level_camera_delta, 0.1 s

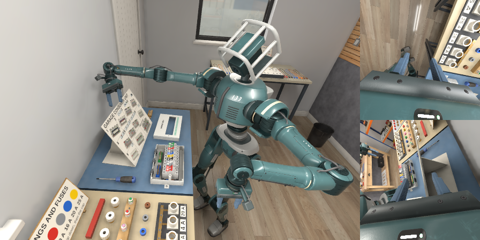R -326 562 930, 29 64 -71, -87 49 9, 60. L 218 654 396, 1 100 0, -100 1 2, 54. Base. Camera 847, 4 58 81, 100 -6 0

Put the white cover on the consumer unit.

R504474505504499501530 L500500500 B500500500
